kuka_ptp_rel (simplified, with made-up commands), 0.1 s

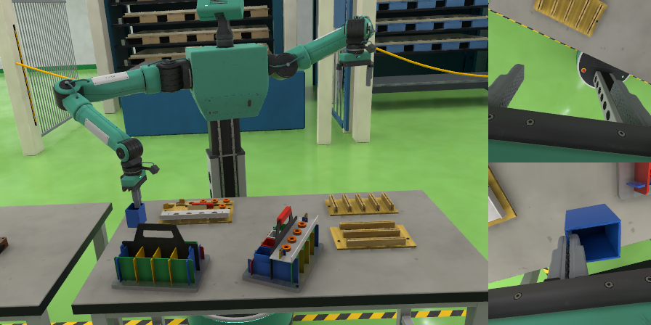R joints 81 78 -111 115 -105 65 -26, 434 -435 154, -1 0 -100, 92 -40 -1, 2. L joints 14 109 3 125 115 -93 34, 377 437 501, 0 0 -100, 0 -100 0, 110. Torso joints 839. Base. Camera 1919 -369 815, -92 21 -34, 24 97 -5

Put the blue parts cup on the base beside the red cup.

R: PTP_REL {A1 0.00, A2 -2.56, A3 1.04, A4 -3.38, A5 1.63, A6 0.47, A7 -1.20}
R: GRIP(0.0)
